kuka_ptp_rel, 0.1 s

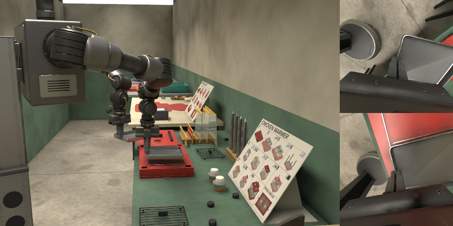R joints 78 -11 -114 70 -65 -3 -74, 469 46 95, -3 1 -100, 91 -41 -3, 2. L joints 83 40 -119 110 -59 -16 77, 431 289 112, 0 0 -100, 98 18 0, 2. Torso joints 825. Base. Camera -155 -1243 566, 49 85 -20, 86 -50 0

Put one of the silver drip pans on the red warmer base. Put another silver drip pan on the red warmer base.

R: PTP_REL {A1 -0.42, A2 -0.13, A3 -0.31, A4 -0.61, A5 0.35, A6 -0.05, A7 -0.38}
R: GRIP(0.0)
L: GRIP(0.0)
